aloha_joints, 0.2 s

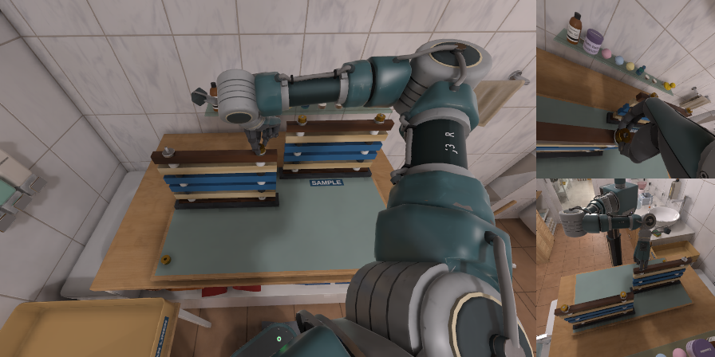R joints 112 57 -109 119 66 -99 113, 506 -253 1145, 1 0 -100, 58 -81 1, 20, tips 7 27 124, 23 58 125, 5 66 126, -9 40 58, -22 41 52. Torso joints 802. Base. Head -32 50. Camera 120 -44 1519, 55 -34 -76, -53 -85 0
[1.956, 0.989, -1.908, 2.076, 1.148, -1.729, 1.975, 0.21, 0.007, 0.027, 0.124, 0.023, 0.058, 0.125, 0.005, 0.066, 0.126, -0.009, 0.040, 0.058, -0.022, 0.041, 0.052, 0.802, 0.000, 0.000, 0.000, -0.559, 0.865]

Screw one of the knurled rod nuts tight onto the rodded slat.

[1.974, 1.084, -1.913, 2.135, 1.088, -1.574, 1.716, 0.24, 0.007, 0.026, 0.124, 0.023, 0.060, 0.125, 0.005, 0.069, 0.126, -0.010, 0.040, 0.058, -0.022, 0.041, 0.053, 0.802, 0.000, 0.000, 0.000, -0.558, 0.866]
